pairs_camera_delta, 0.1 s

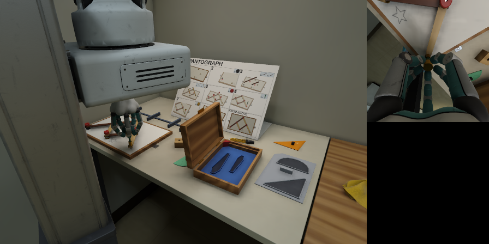R -217 40 837, 2 90 43, 81 23 -54, 26, tips 0 -21 146, 21 -6 146, 12 17 146, -12 17 146, -20 -6 147. Base. Camera 1266, -2 -90 -43

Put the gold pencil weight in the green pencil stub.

position x=+0 y=-1 z=+0 grip=+3 thumb thumb_x=+0 thumb_y=-2 thumb_z=+0 index index_x=+1 index_y=+0 index_z=+0 middle middle_x=+1 middle_y=+2 middle_z=+0 ring ring_x=-1 ring_y=+2 ring_z=+0 little little_x=-2 little_y=+0 little_z=+0 | base forward=+0 left=+0 turn_left=+0.0
